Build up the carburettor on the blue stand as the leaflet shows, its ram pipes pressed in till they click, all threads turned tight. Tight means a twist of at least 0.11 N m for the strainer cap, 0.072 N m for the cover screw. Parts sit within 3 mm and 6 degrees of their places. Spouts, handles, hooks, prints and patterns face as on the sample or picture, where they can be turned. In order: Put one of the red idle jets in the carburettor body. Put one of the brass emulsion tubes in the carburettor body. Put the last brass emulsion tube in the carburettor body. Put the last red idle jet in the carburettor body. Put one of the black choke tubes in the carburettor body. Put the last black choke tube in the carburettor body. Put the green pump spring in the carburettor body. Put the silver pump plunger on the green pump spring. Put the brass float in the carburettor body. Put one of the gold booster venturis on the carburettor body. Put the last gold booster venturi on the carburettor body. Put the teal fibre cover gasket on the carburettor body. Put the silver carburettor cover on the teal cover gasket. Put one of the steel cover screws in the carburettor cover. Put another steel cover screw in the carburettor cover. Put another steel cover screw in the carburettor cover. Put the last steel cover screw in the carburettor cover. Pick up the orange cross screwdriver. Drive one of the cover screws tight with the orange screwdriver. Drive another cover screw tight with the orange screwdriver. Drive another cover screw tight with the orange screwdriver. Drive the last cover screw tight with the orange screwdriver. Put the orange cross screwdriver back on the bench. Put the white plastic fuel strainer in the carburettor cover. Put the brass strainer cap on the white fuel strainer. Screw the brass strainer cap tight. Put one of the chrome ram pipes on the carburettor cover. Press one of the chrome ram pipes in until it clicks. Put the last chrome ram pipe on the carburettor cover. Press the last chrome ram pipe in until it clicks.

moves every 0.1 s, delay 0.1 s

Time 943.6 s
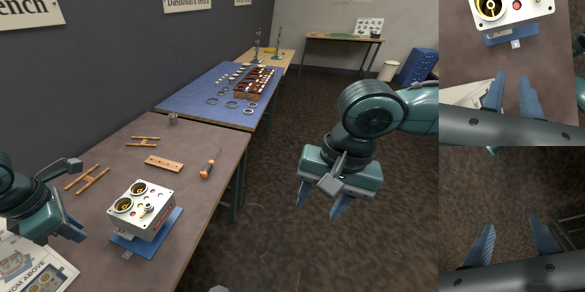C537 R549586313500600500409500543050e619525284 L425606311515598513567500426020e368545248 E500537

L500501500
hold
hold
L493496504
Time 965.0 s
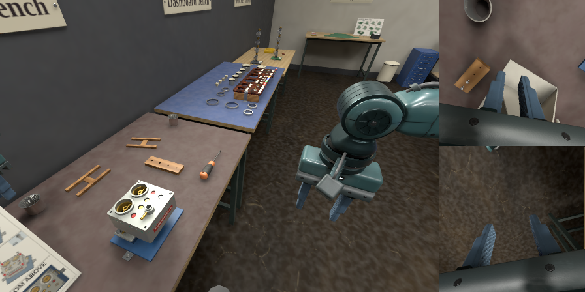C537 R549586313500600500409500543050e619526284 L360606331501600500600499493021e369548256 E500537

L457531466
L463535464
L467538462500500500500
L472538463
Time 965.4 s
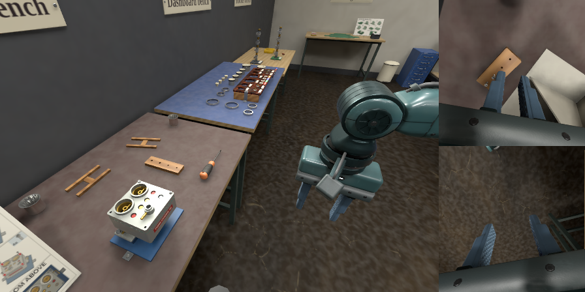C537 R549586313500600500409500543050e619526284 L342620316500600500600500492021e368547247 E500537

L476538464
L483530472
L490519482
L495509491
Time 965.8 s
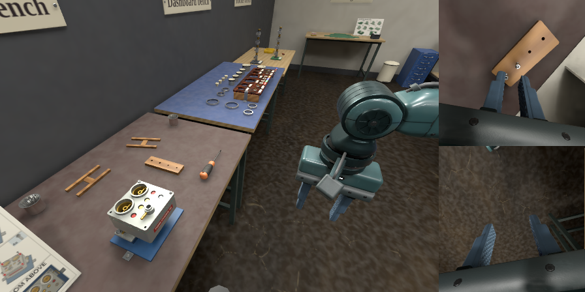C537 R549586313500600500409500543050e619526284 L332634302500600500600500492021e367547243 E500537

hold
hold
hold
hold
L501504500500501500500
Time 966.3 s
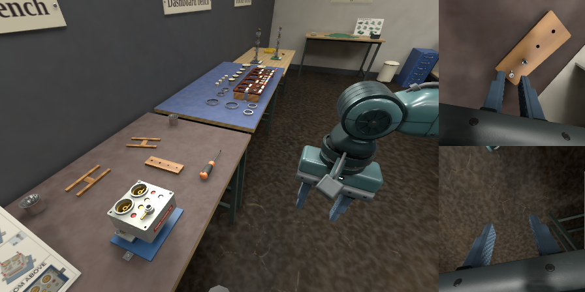C537 R549586313500600500409500543050e619526284 L331635300500600500600500492021e367547243 E500537

L501509500
L500513499
L500513499
L500511500
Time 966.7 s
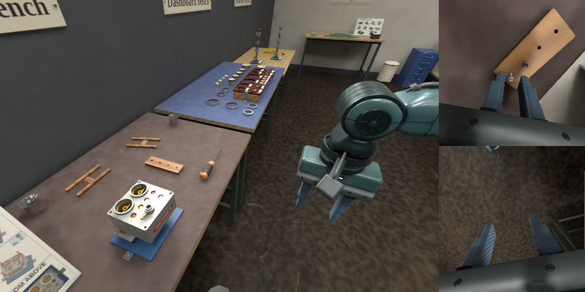C537 R549586313500600500409500542050e619526284 L332640300500600500600500491021e368549245 E500537

L500507500
L500503500
L500501500
L500500500500500500480
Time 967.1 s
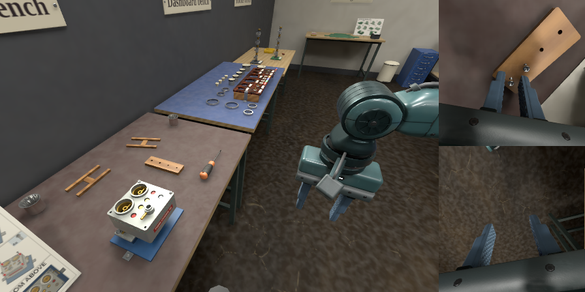C537 R549586313500600500409500543050e619526284 L332642300500600500600500491021e368550246 E500537

hold
L500500500
hold
hold
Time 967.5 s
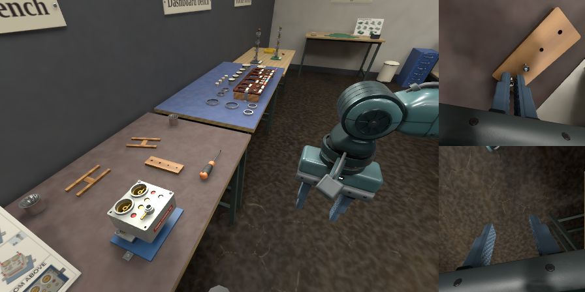C537 R549586313500600500409500543050e619526284 L332642300500600500600500491008e368550246 E500537

hold
L500493500
L500485501
L502475504500499500500
L504467510500498500500
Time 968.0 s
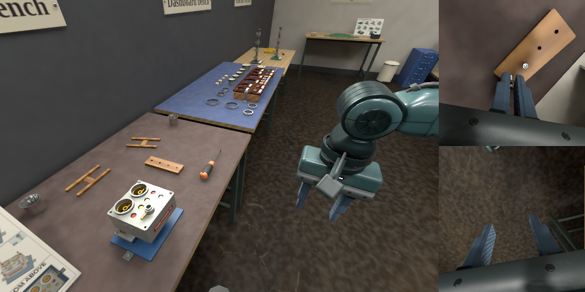C537 R549586313500600500409500543050e619526284 L332636301500600500600500492008e367548244 E500537

L510460522500497500500
L517457533500495500500
L525458538499494500500
L531461539499494500500
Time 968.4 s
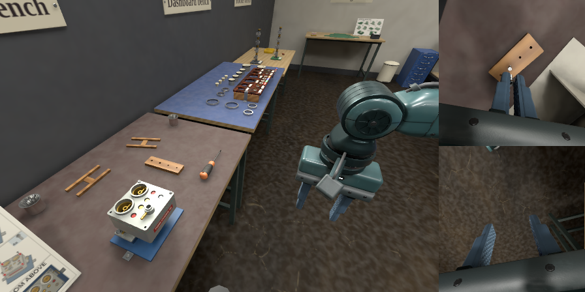C537 R549586313500600500409500543050e619526284 L339618314500600500600500499008e368547246 E500537

L537465536500494500500
L543468532500493500500
L549473525500492499500
L555477520500492499500
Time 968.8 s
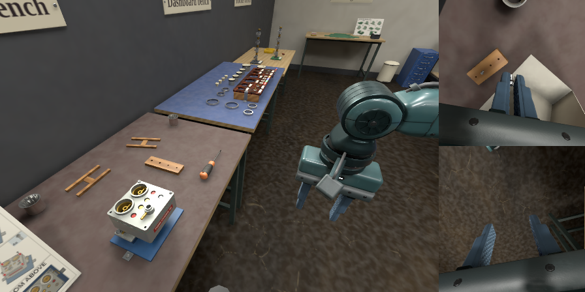C537 R549586313500600500409500543050e619526284 L358603328500600500600500510008e369548254 E500537

L559482513500492500500
L561486507500492500500e502498509
L562490501500492499500
L563493497500492499500
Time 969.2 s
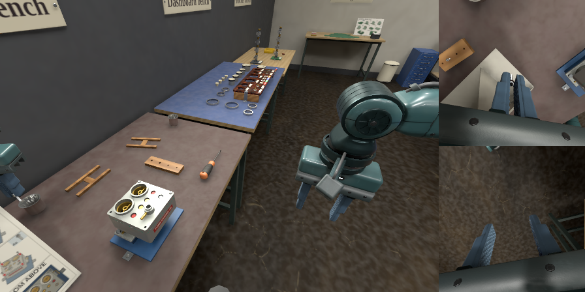C537 R549586313500600500409500543050e619526284 L384597332499600500598501521008e370548258 E500537

L563497494500492499500
L563499493499492499500
L563502492499492499500
L562504492500492499500
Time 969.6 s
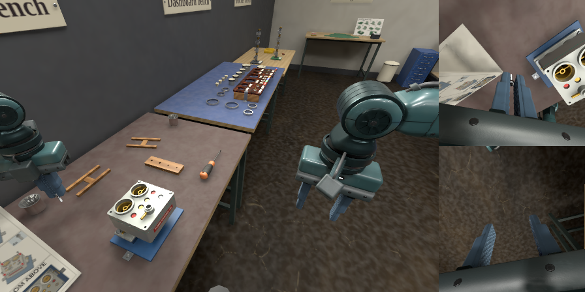C537 R549586313500600500409500543050e619526284 L412596329500600500594500533008e373551266 E500537

L562507491500493500500e514507528
L561510491500493500500
L560514492500493499500
L556519493500494499500
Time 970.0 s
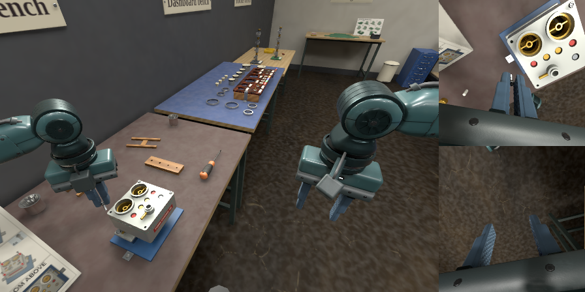C537 R549586313500600500409500543050e619526284 L440600326500600500590500543008e381555280 E500537

L544524495500496499500
L529526498500497499500
L514521499
L504513500500499500500
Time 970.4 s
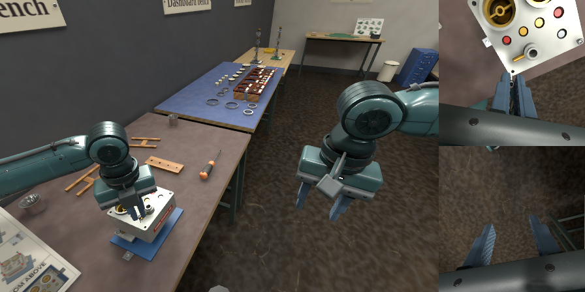C537 R549586313500600500409500542050e619526284 L454610324500600500588500547008e388562287 E500537

L500506500
hold
L499500500
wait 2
L500501500
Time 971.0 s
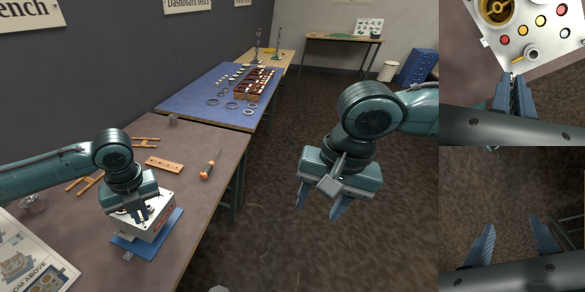C537 R549586313500600500409500543050e619526284 L453612324500600500588500547008e389562287 E500537

L500503501
L500505501
L500506500
L500506499
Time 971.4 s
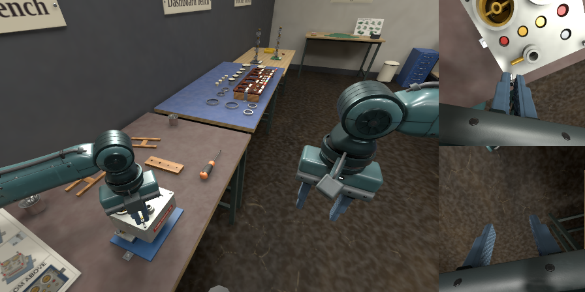C537 R549586313500600500409500543050e619526284 L453614325500600500588500547008e389563287 E500537

L500506500
L499505500
L500505500
L500506500
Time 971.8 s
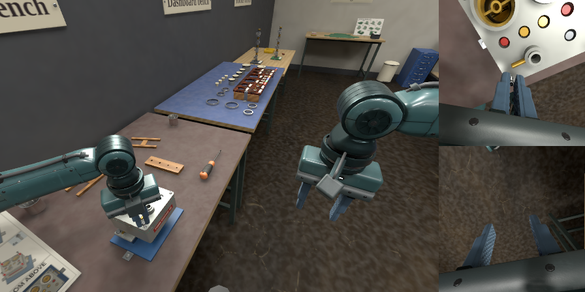C537 R549586313500600500409500543050e619526284 L453616324500600500588500547008e389564286 E500537

L500506500
L500505500
L500504500
L500505500
